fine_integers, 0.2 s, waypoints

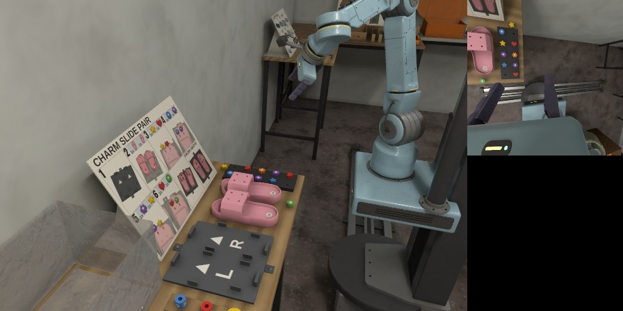R 420 183 329, 52 -25 -81, 20 -89 41, 72. Base. Camera 272 1245 673, 26 -82 -50, -95 -30 0
41998,18349,32945,26627,4376,7099,7198,0,0,0

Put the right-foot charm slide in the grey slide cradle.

41985,18541,32913,26603,4387,7094,7199,3,3856,0
